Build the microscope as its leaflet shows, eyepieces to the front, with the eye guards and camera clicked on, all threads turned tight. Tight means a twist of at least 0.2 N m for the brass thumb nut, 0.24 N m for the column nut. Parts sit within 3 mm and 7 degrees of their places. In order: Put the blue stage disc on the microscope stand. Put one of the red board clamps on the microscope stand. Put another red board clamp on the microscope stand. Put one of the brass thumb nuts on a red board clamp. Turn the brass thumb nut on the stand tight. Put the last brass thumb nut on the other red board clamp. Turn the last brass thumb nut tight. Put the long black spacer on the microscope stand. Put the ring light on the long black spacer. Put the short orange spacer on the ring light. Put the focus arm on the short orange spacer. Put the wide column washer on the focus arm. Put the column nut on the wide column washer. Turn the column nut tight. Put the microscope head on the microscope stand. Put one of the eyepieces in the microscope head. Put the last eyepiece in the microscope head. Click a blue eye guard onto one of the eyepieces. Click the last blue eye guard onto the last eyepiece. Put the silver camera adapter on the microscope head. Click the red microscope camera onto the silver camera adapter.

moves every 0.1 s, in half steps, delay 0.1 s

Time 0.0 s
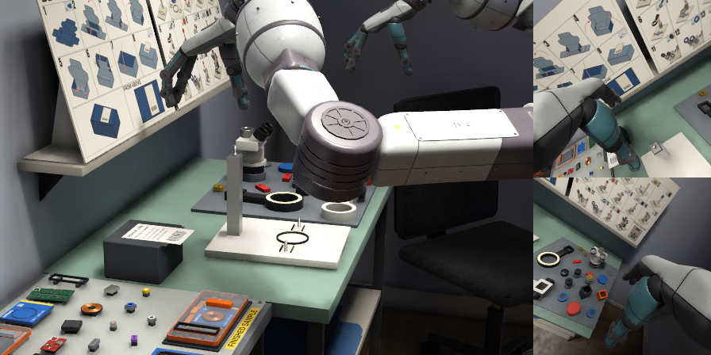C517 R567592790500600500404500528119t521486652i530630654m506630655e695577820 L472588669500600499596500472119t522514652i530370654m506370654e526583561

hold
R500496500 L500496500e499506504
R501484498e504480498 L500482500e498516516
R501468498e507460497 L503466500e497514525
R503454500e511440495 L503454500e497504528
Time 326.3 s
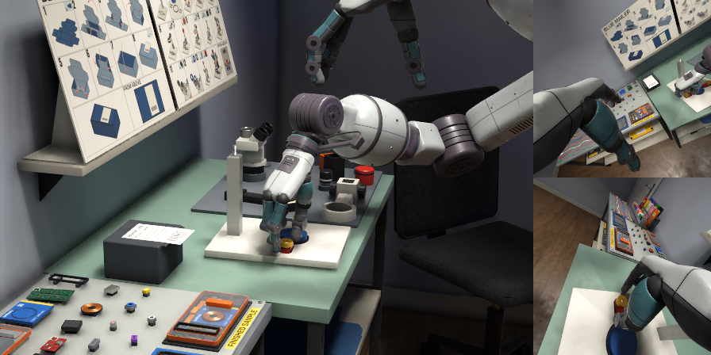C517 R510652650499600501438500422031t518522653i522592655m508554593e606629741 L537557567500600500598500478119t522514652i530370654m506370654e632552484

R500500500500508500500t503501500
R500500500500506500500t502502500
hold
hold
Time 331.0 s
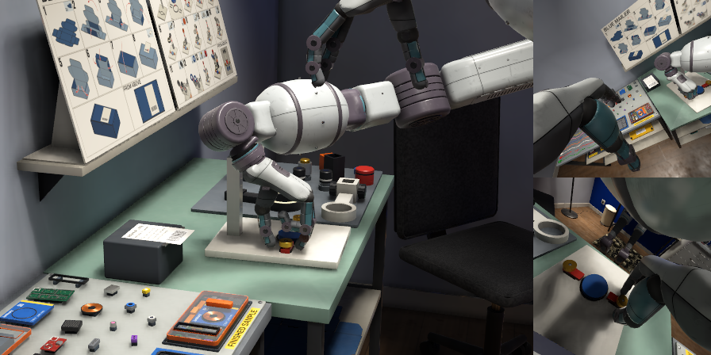C517 R509652650498600501599502485019t522530653i523585655m508554593e577592702 L538557567500600500598500478119t522514652i530370654m506370654e632552484

Rt500504500i500495500
Rt500504500i500495500
Rt500505500i500495500
Rt500505500i499500500
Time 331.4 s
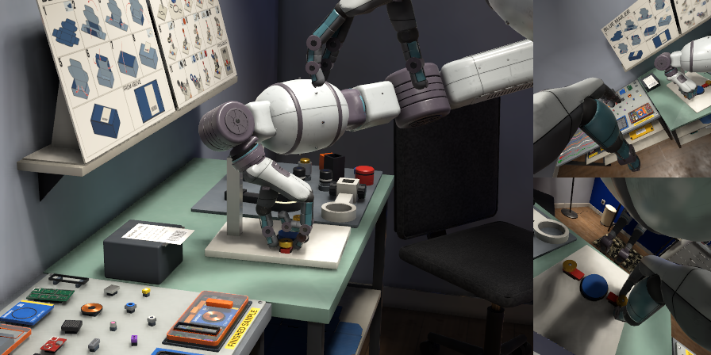C517 R509652650498600501599502485012t522534653i523580655m508554593e577592702 L538557567500600500598500478119t522514652i530370654m506370654e632552484

Rt500505500i500501500
R500500500t500502499i501496499
Rt500505498i501492498m500500498
Rt501509497i502488497m500499496
Rt501510497i502488497
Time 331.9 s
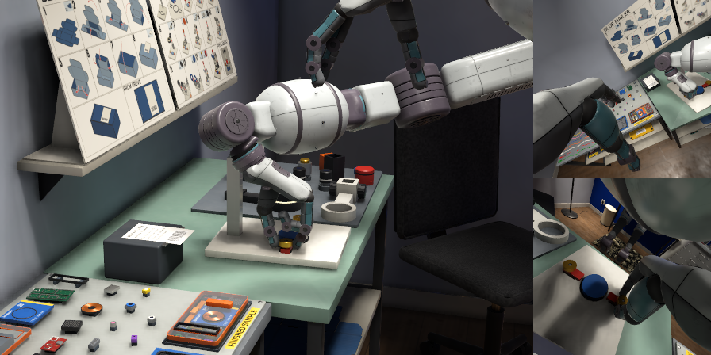C517 R509652650498600501599502485009t522537653i523579655m508554592e577592702 L537557567500600500598500478119t522514652i530370654m506370654e632552484

Rm500500496
Rm500500496
Ri501489497m500500496
Rm500500496
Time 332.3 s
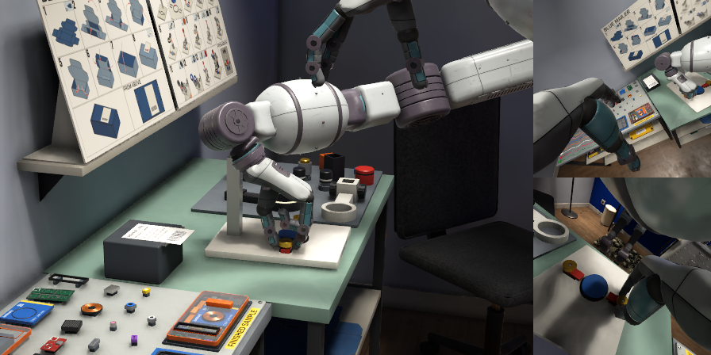C517 R509652650499600501599502485008t522538653i524578655m508554586e577592702 L538557567500600500598500478119t522514652i530370654m506370654e632552484

hold
Rm500500496
hold
Rm500501497
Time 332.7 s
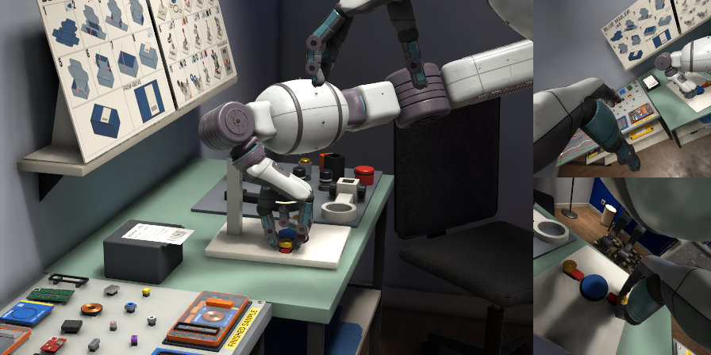C517 R509652650499600501599502485008t522538653i523578655m509554582e577592702 L538557567500600500598500478119t522514652i530370654m506370654e632552484

hold
hold
R500498500500504500500m500501499
R500498500500512500500
R500500500500520500500
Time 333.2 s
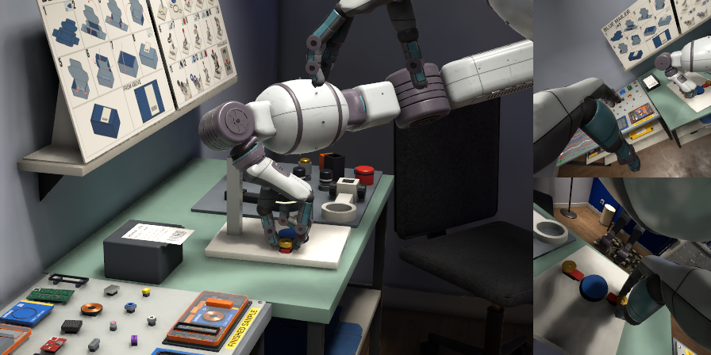C517 R510652650499600501599501483009t522537653i523578655m509555579e577592703 L538557567500600500598500478119t522514652i530370654m506370654e632552484

R500500500500524500500
R498498499500524500500
R500498500499522502500
R500500500497520500500
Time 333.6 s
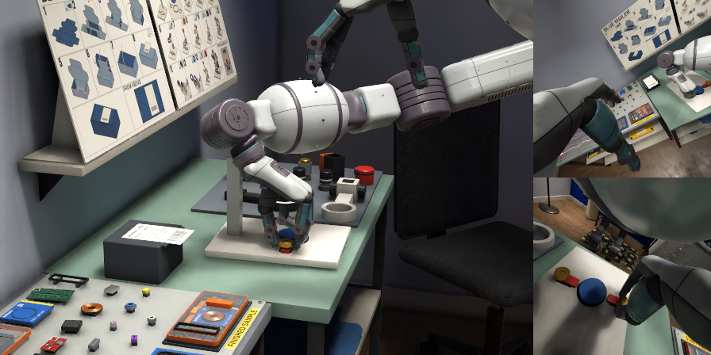C517 R510652650499600501595501468008t520538653i524578655m509556579e578594706 L538557567500600500598500478119t522514652i530370654m506370654e632552484

R500500500498514499500
R500500500500510500500
R498498499500508500500
R500500500500500500500
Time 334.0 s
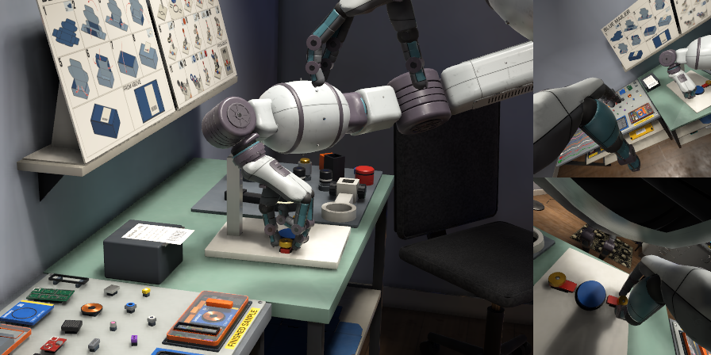C517 R510652651499600501591501459008t520538652i524578655m509556579e579596708 L538557567500600500598500478119t522514652i530370654m506370654e632552484

Rt504510498
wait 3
Rt504510498i501491498
Rt502505499i500496499
Rt500499500i500500499
Ri500501500
Rt500499500
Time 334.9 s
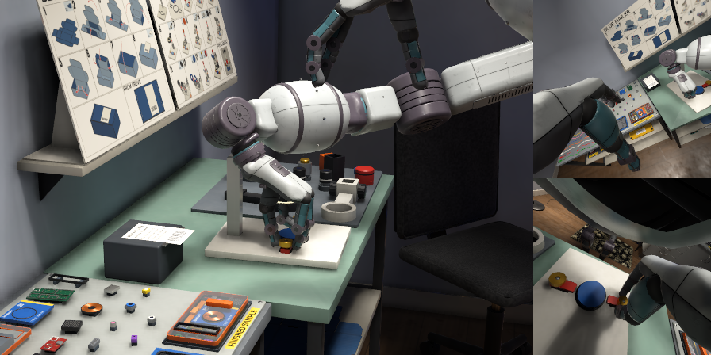C517 R510652651499600501592501460010t520537653i524578655m509556579e579596708 L538557567500600500598500478119t522514652i530370654m506370654e632552484

Rt500499500
Rt500498500i500501500
Rt500494500i499506500m500500501
Rt501492500i498511499m500499506
Rt501490500i498511499m500500507
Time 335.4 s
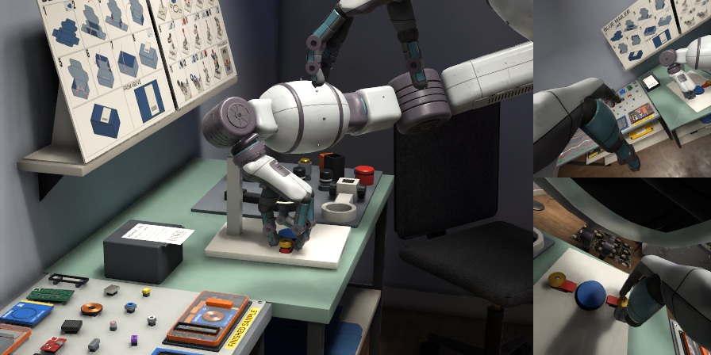C517 R510652650499600501592501460017t520532653i523583655m509556579e579596708 L538557567500600500598500478119t522514652i530370654m506370654e632552484

Ri499507500m500500507
Rt501496500m500500507
Rm500499506
Rm500500503
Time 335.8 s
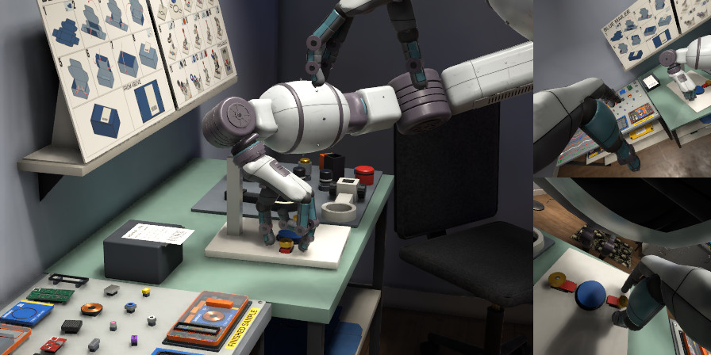C517 R510652650499600501592501460029t521524653i522593655m509555589e579596708 L538557567500600500598500478119t522514652i530370654m506370654e632552484

Rm500500502
Rm500500502
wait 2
R500500500500526500500t500502500i500498500e503498534
R500500500500554500500t500504500i500495500e506496571
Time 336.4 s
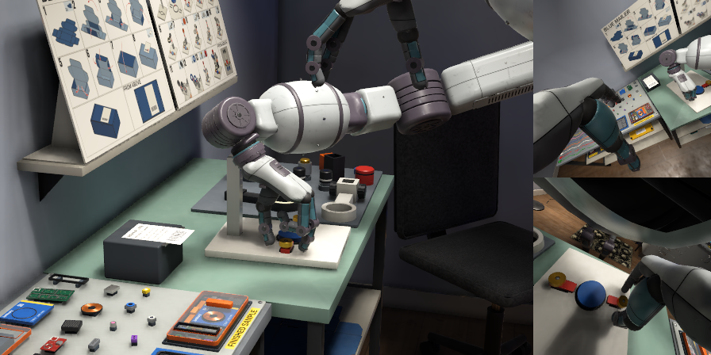C517 R510652650499600501591501459029t521523653i522593655m509554593e579596708 L538557567500600500598500478119t522514652i530370654m506370654e632552484

R500500503500568500500t500504500
R502500501497570500500t500504500i501495500e523528581
R501500498497570500500t500503500
R498498499497568500500t500499500
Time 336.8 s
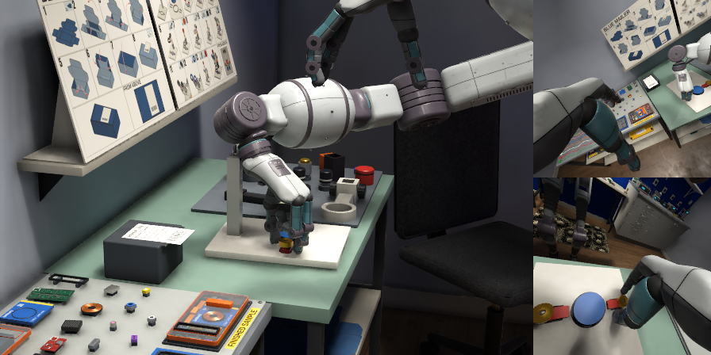C517 R510652650499600502563502422022t522528653i522587655m509554593e582598722 L538557567500600500598500478119t522514652i530370654m506370654e632552484

R501500498497568500500t500503499i500495499m500500498
R500500500496570502500t500501500i500499500m499500500
R502500501496570502500i500498500m499500500
R500498500496568502500t500504500i500496500m500500498
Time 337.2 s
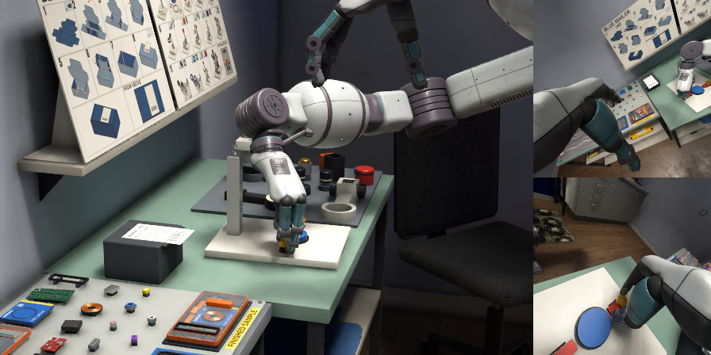C517 R509652650500600502520502402019t521530653i523584654m508554592e588606736 L537557567500600500598500478119t522514652i530370654m506370654e632552484

R501500498497568500500t501506499i500494499m501500496
R501502498497570500500t501501500i500503500m501500501
R501500498497570500500i499505500
R501500498499570502500t502502501i499505501
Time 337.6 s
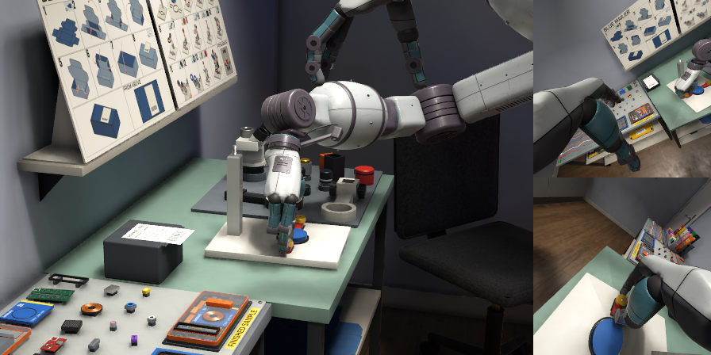C517 R509652650501600502472502404019t520529653i523583654m509554591e596611746 L537557567500600500598500478119t522514652i530370654m506370654e632552484

R500500497499568502500t502502500i500502500
R500500497499568502500t502502500i500499500
R501502496499568502500t502503500i500499500
R501500496499570502500
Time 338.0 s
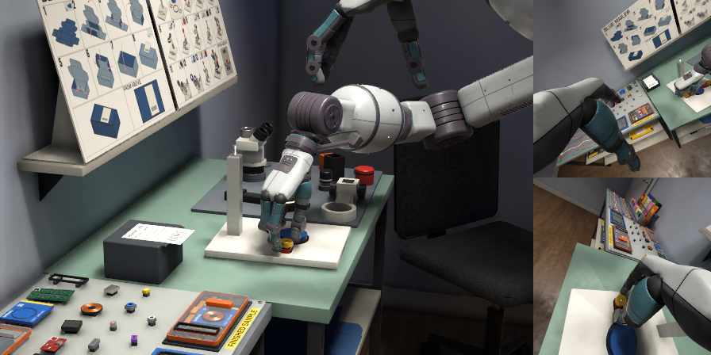C517 R509651650501600501431502427021t521528654i523586655m509554593e601616751 L538557567500600500598500478119t522514652i530370654m506370654e632552484

R500500497499570502500
R498498499500570503500t499500500
R500500500500570503500t499499500
R501498498502564501500
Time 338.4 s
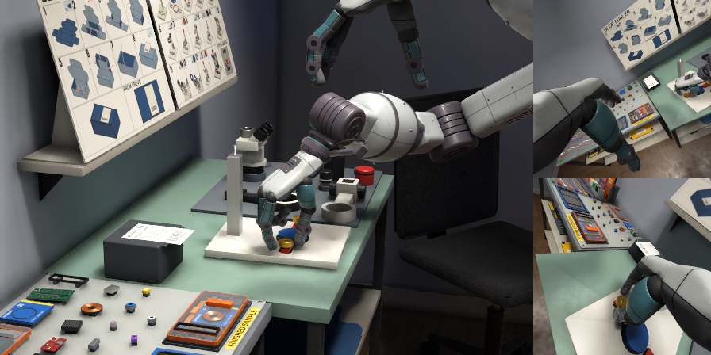C517 R509651650501600500405501468018t522531654i522586655m509554593e603622747 L538557567500600500598500478119t522514652i530370654m506370654e632552484

R501500498502542501500
hold
hold
hold
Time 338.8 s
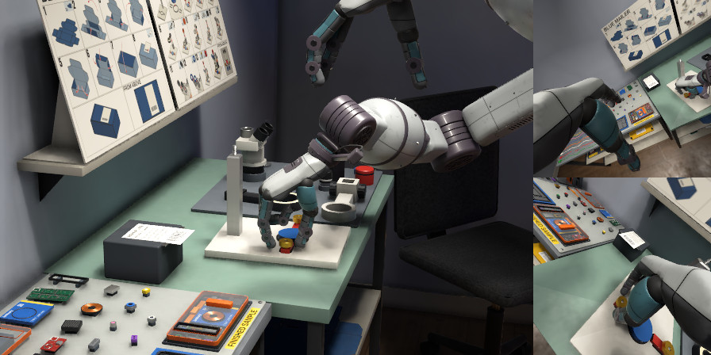C517 R509651650500600500400500492019t521530654i522586655m509554593e603626741 L537557567500600500598500478119t522514652i530370654m506370654e632552484

hold
Rt500495501i501506501m499500505
Rt500484502i502517503m498505525
Rt500469501i505530501m497531551
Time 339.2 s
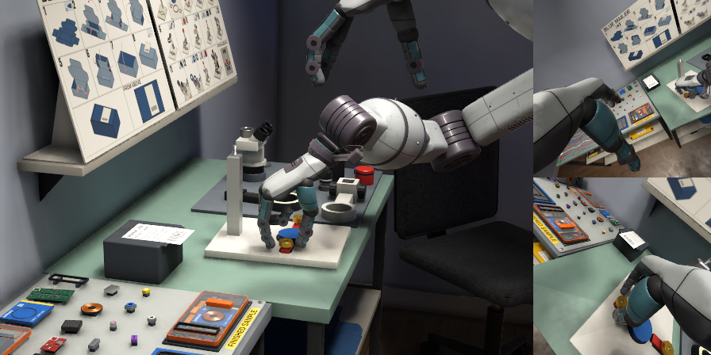C517 R509651650500600500400500492024t521528654i523590656m508554597e603626741 L538557567500600500598500478119t522514652i530370654m506370654e632552484

Rt500466498i506528499m499559553
Rt501476497i507524496m502567531
Rt500486497i506514497m503544509
Rt500493498i504507498m502521500
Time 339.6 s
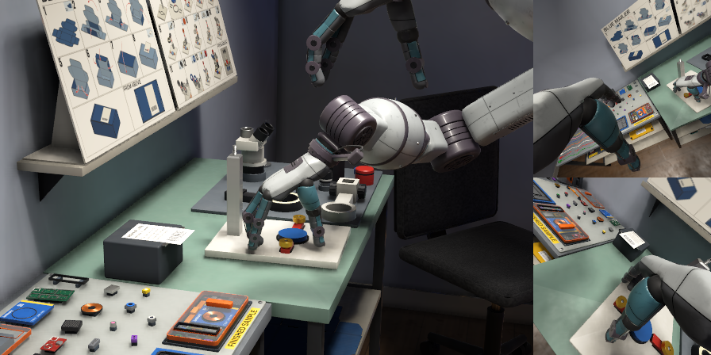C517 R509651650500600500400500492109t522492653i531625655m508618655e603626741 L538557567500600500598500478119t522514652i530370654m506370654e632552484

Rt500496499
Ri501501500
hold
hold
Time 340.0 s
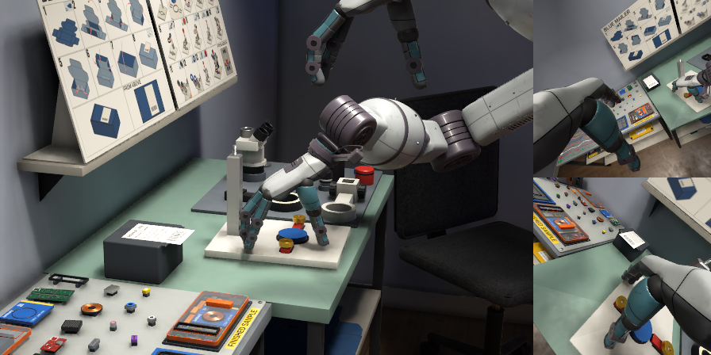C517 R509651650500600500400500492119t521486652i533630654m509630655e603626741 L538557567500600500598500478119t522514652i530370654m506370654e632552484

Rt500501500i500497501m500499500
Rt500504501i500493501m500496500
Rt500507501i500491501m500492500
Rt500509501i500490500m500490500
Rt500510501i500490500m500490500
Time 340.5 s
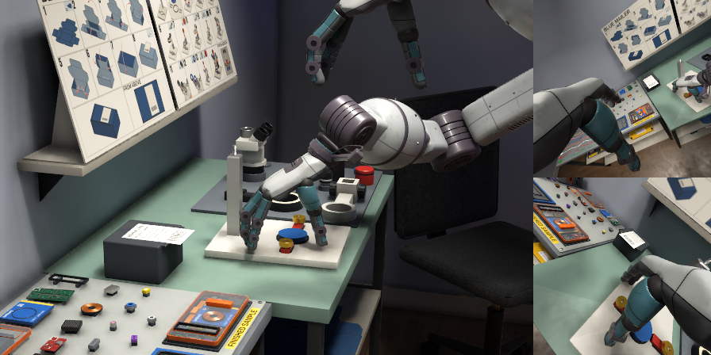C517 R509651650500600500400500492113t522490653i534622655m509626655e603626741 L538557567500600500598500478119t522514652i530370654m506370654e632552484

Rt500510500i500490500m500490500
Rt500511500i500490500m500489500
Rt500510500i500490500m500489500
Rt500510500i500490500m500489500
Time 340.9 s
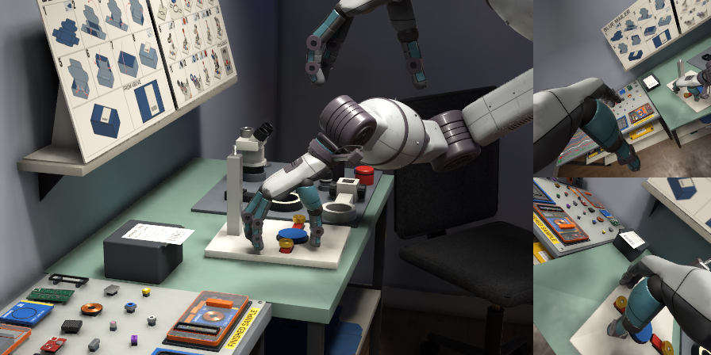C517 R509651650500600500400500492086t522504653i534609655m509612655e603626741 L538557567500600500598500478119t522514652i530370654m506370654e632552484

Rt500510500i500490500m500489500
Rt500510500i500490500m500489500
Rt500509500i500489500m500489500
Rt500509500i500489500m500490500
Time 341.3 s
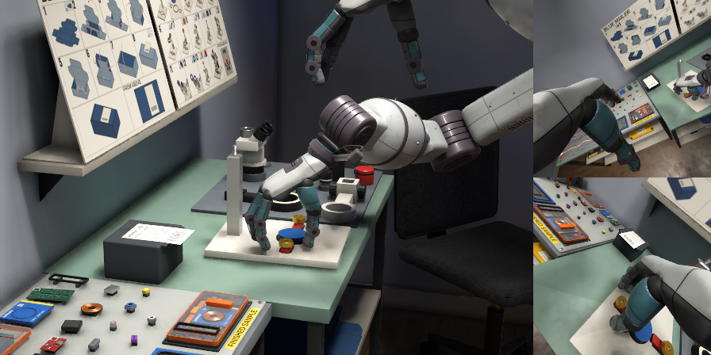C517 R509651650500600500400500492060t522516653i534596655m509598655e603626741 L538557567500600500598500478119t522514652i530370654m506370654e632552484

Rt500509500i500494500m500495500
Rt500510500i500496500m500495500
Rt500503499i500496499m500496499
Ri500499500m500499500
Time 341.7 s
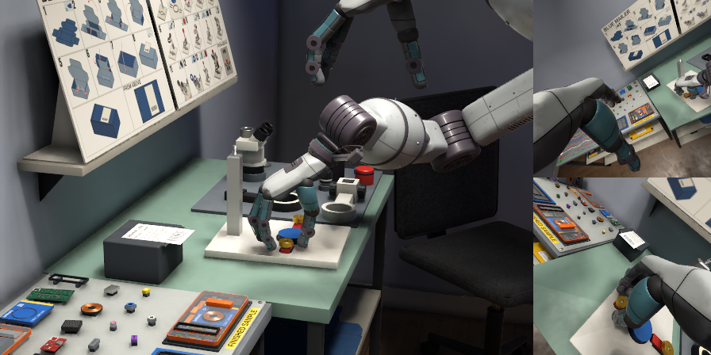C517 R509651650500600500400500492041t522526654i533586655m509589655e603626741 L538557567500600500598500478119t522514652i530370654m506370654e632552484

Rt500501500m500498500
Rt500508499i500497499m500497499
Rt500499500i500500499m500499500
Rt499500500i500501500
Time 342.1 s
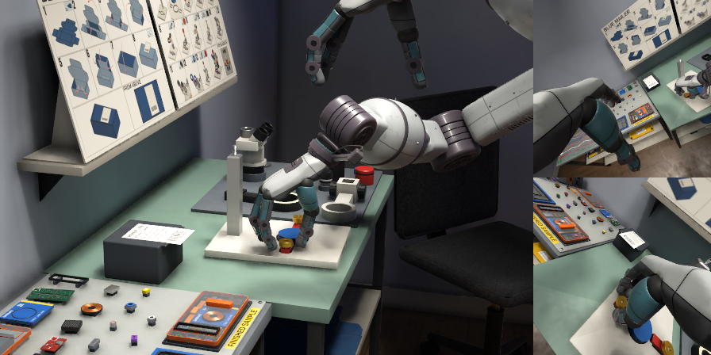C517 R509651650500600500400500492033t522531653i534584655m509585654e603626741 L538557567500600500598500478119t522514652i530370654m506370654e632552484

hold
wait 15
R499500502
R500500503500502500500
hold
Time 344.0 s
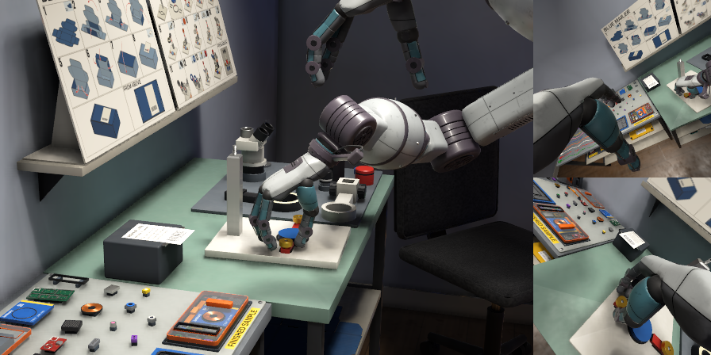C517 R509651650500600500400500492033t521531653i534585655m509585654e603626741 L538557567500600500598500478119t522514652i530370654m506370654e632552484

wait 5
R500502500
hold
hold
hold
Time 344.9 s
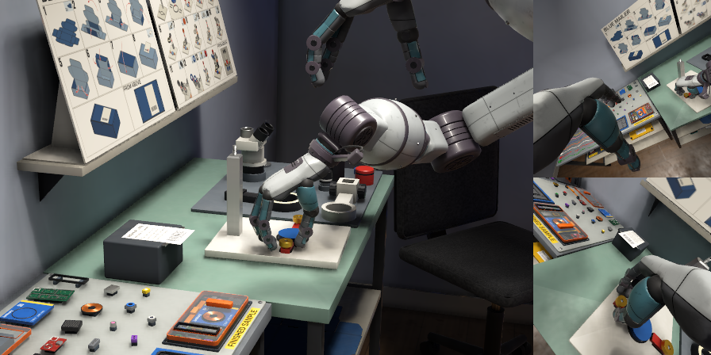C517 R509652650500600500400500493033t521531653i534585655m509585654e604626741 L538557567500600500598500478119t522514652i530370654m506370654e632552484

R500500503502500501500t500502500i500497500m500498500
R500500503502498501500t500504500i500495500m500495500
R502500501i500495500
Rt500503500i500495500m500495500
Rt500503500i500495500m500495500
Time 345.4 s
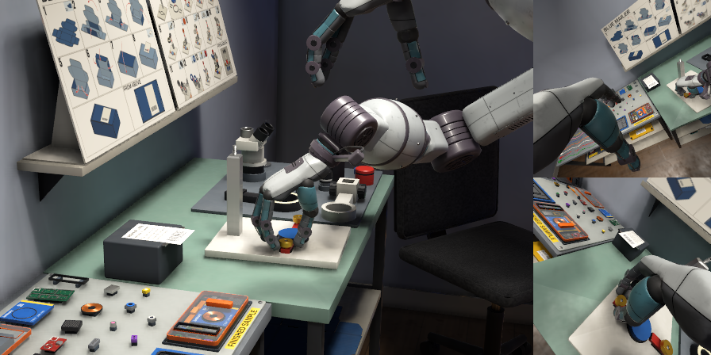C517 R509652650499600501400500492025t521534653i534580655m509580654e604626741 L538557567500600500598500478119t522514652i530370654m506370654e632552484

Rt500503500i500495500m500495500
Rt500503500i500497500m500495500
Rt500499500i500500499m500495500
Rt500504499i499496499m500498499
Rt502516495i498490497m500494496
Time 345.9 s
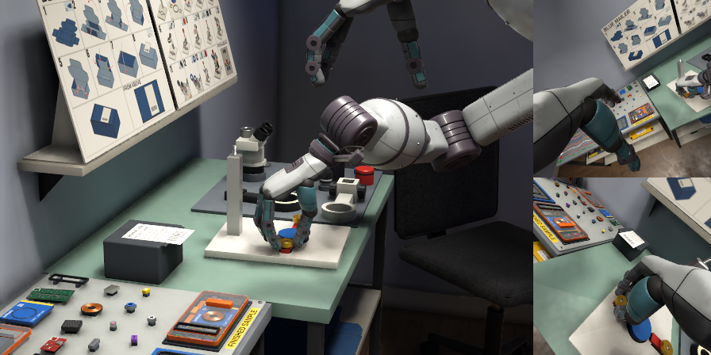C517 R509652650499600501400500492019t521536653i534577655m509574655e604626741 L537557567500600500598500478119t522514652i530370654m506370654e632552484

Rt502523493i498487496m499491495
hold
R500498500500502500500
R500498500499514502500i498488496
R498498499499528502500
R498498499500536500500
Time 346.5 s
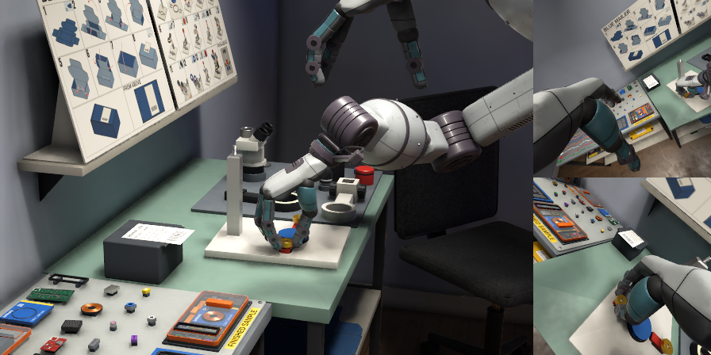C517 R509652650499600500400499495014t521539652i534575655m508572653e604627740 L538557567500600500598500478119t522514652i530370654m506370654e632552484

R498498499500536500500t504524492i497486495m500492496e490504466
R498498499500536500500t506527491i497485495m500490496
R498498499500536500500t508530489i497484494m500488495
R498498499500536500500
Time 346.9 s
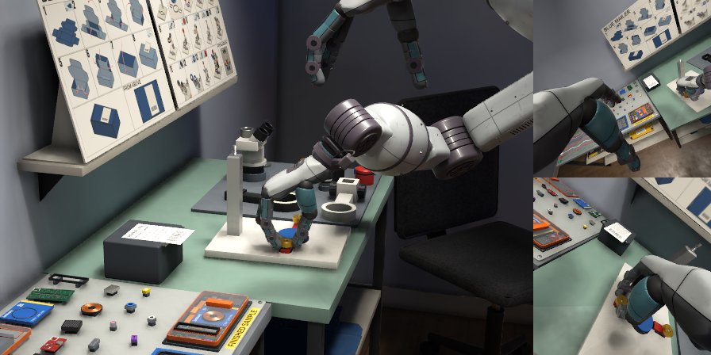C517 R509652650499600500402499520014t517539652i534573654m508573653e603629734 L538557567500600500598500478119t522514652i530370654m506370654e632552484

R498498499502534501500t510530489i497486494
R498498499502528501500t511530489
R497498500503520500500
R499498502501514498500e491494486
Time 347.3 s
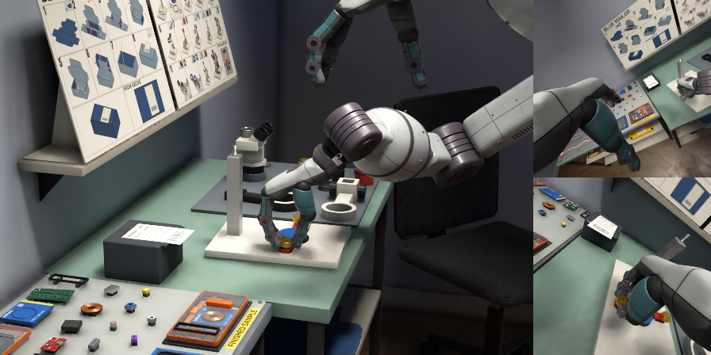C517 R509652650499600500409499541013t515539652i534572654m509574654e602630727 L538557567500600500598500478119t522514652i530370654m506370654e632552484

R500500500500498500500t515530489i497487495m499486493
hold
Rt516531489m498485493
hold
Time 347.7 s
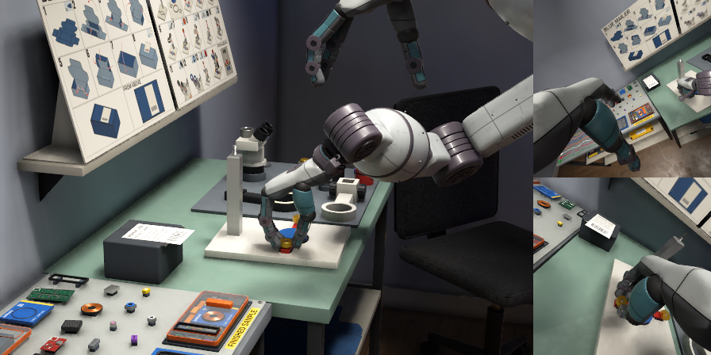C517 R509652650499600501409498542013t515539652i535572654m510574654e601630727 L538557567500600500598500478119t522514652i530370654m506370654e632552484

Rt516530489
Rt511520494i497491497m500490496
R499498502t503505499i499498499m500497499
Rt500499500i500501500m501500500
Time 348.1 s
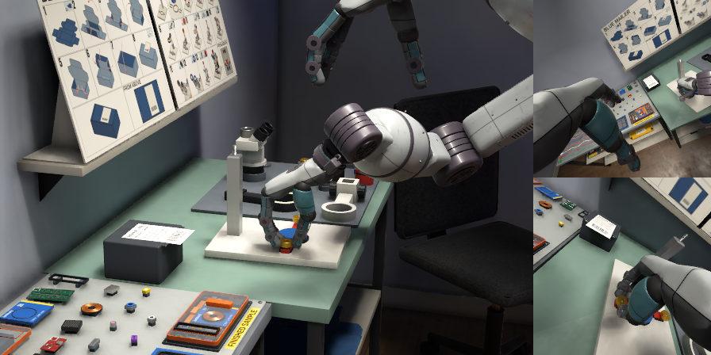C517 R509652650499600500409498542014t515539652i535573654m509574654e602630727 L538557567500600500598500478119t522514652i530370654m506370654e632552484

R500496500m500501500
R501492498t501500500m500502500
R501482498t501500500i500501500
R500470500t501497500i500503500m500504500
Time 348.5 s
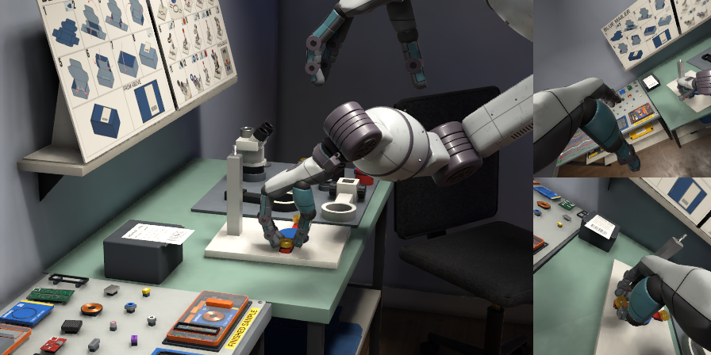C517 R509651650499600500410499543018t514536652i535574654m509576654e601630727 L537557567500600500598500478119t522514652i530370654m506370654e632552484

R500460500t503493500i500509500m500508500
R500458500t504493500i499510500m500509500
R500474500t505496501
hold
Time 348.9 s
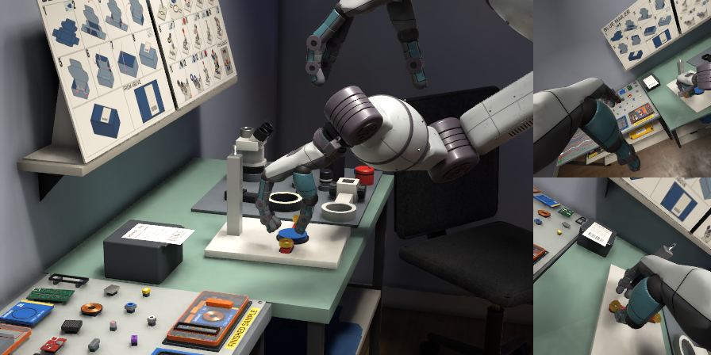C517 R509643650499600500410499543033t518530652i534584654m509585654e599627726 L538557567500600500598500478119t522514652i530370654m506370654e632552484

hold
R500500500t501501500
Ri500501501
Rt501494502i500509503m500504501
Rt500479502i499524503m500517502
Rt500466500i497534500m498531502
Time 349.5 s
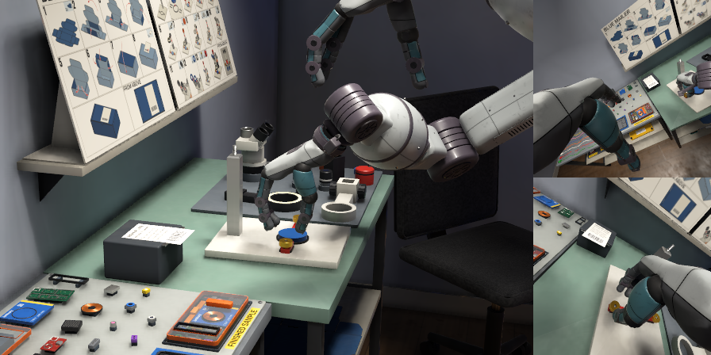C517 R509643650499600500410499543044t521526654i534592657m509589655e599627726 L538557567500600500598500478119t522514652i530370654m506370654e632552484

Rt501465497i496531496m497532500
Ri497520496m497527498
Rt500489498
hold
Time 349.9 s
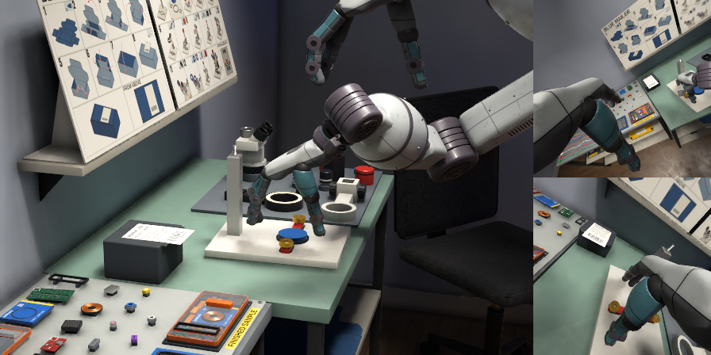C517 R509643650499600500410499543119t522488652i530628654m506627656e599627726 L538557567500600500598500478119t522514652i530370654m506370654e632552484

hold
R518496520497492500500t500504501i500494501m500498499
R534490542496484502500t500507501i500490501m500494499
R541488574493470503500t500510502i500489501m500491500
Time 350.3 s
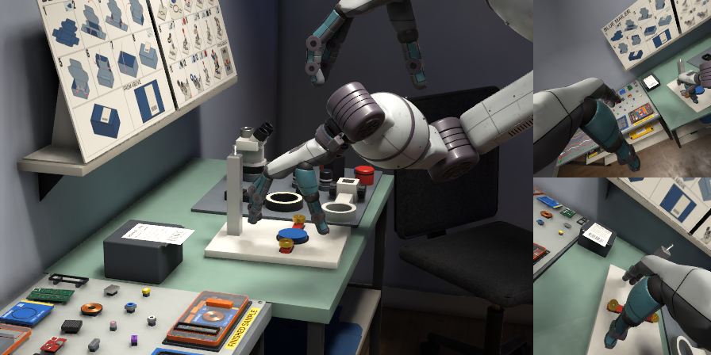C517 R511642652499600499408499540118t521488652i530626654m506629654e600627727 L537557567500600500598500478119t522514652i530370654m506370654e632552484

R540486595489456502500t500511501i500490500m500490500e565506633
R537488613486442502500t500509500i500490500m500489500e581494657
R535488619483434500500i500490500m500489500e593482658
R531488618482430497500i500490500m500489500
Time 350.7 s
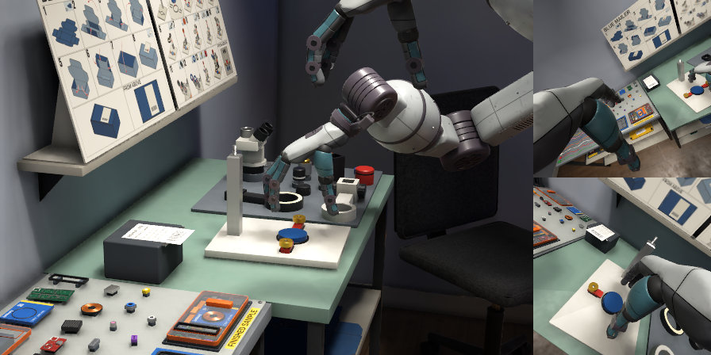C517 R519640671498600492400498508091t521502656i530611655m506615654e612629752 L538557567500600500598500478119t522514652i530370654m506370654e632552484

R527488613481428496500t500501498i500489500m500490500
R523492608482428494500t500505500i500490500m500490500
R518490604481430492500t500509500i500495500m500490500
R515490602483430490500t500511500i500497500m500495500
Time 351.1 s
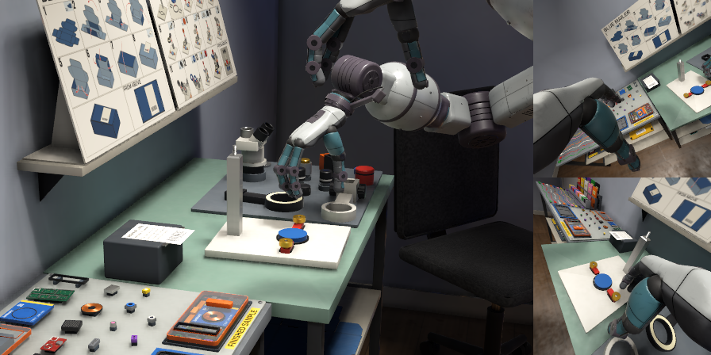C517 R525638693507598483409499459074t522505653i530598655m506602654e628622778 L538557567500600500598500478119t522514652i530370654m506370654e632552484

R515490599484430488500t500511500m500496500
R514492597487428488500t500502500i500497500m500499500
R514492597489428485500t501511499i500491499m500494499
R513492595490428483500t500502500i500499500m500499500
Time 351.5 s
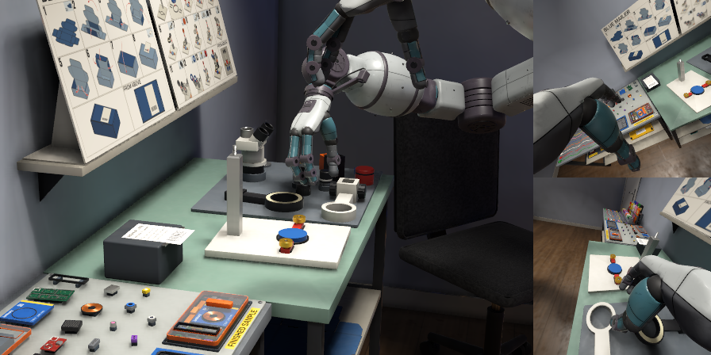C517 R529636712524595481440499420060t522515653i530595655m506597654e631615785 L538557567500600500598500478119t522514652i530370654m506370654e632552484

R514492594493428483500
R514494594496428482500t499499500i500505500
R514494594498430482500i500502500e430430481
R513494581500440483500t500501500e441422492
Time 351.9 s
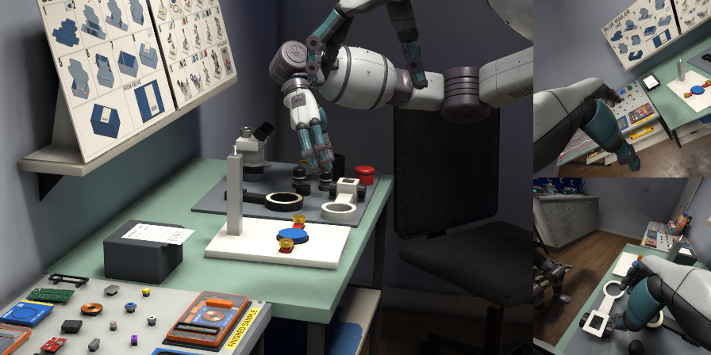C517 R533634732541591492484498401056t521519653i530596654m506596654e620607782 L538557567500600500598500478119t522514652i530370654m506370654e632552484

R510492564502454487500e455428497
R510496551503462490500e464432499
R508496550504464491500e465410504
R509498556504466491500e465394507
